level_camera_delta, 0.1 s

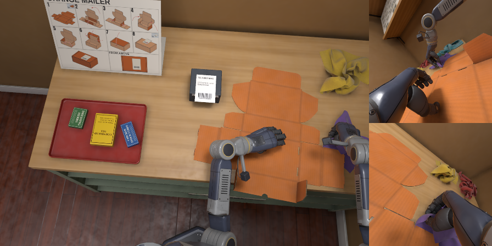R 560 1061 328, 0 100 0, 27 0 96, 3, tips 15 36 124, 21 53 125, 4 55 125, -12 50 122, -28 51 109. L 329 1047 297, 50 85 16, -81 53 -25, 51, tips 15 -14 124, 21 -80 125, 4 -81 125, -12 -81 122, -27 -83 110. Base. Camera 1941, 0 94 35, 100 -1 0

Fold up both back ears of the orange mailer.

R510500502500500500499t500501499i500500500m500499500l500501500 L499508500500500500512t500513500i500500500m500499500 B500500500
